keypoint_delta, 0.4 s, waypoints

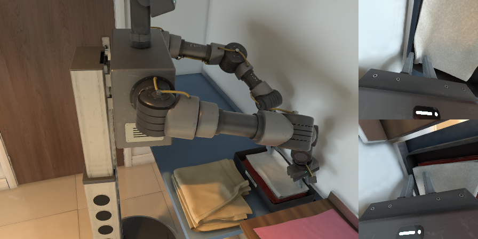R 549 862 861, 34 93 12, -89 36 -29, 24. L 477 861 1066, 34 93 11, -89 36 -30, 24. Base. Camera 924, 3 56 83, 100 -5 0

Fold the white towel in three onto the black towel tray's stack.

R501499501500500499500501499 L501499501 B500500500
